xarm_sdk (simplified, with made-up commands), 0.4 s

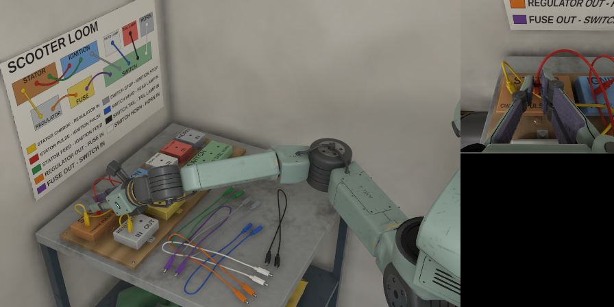R 957 131 73, 82 15 -55, 18 -98 0, 11. Base. Camera 67 708 892, 53 -64 -56, -77 -64 -1
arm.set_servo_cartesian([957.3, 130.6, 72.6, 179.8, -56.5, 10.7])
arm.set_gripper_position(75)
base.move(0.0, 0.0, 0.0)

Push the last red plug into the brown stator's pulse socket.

arm.set_servo_cartesian([957.9, 129.9, 56.3, 179.8, -54.9, 10.6])
arm.set_gripper_position(0)
base.move(-0.1, 0.0, 0.0)
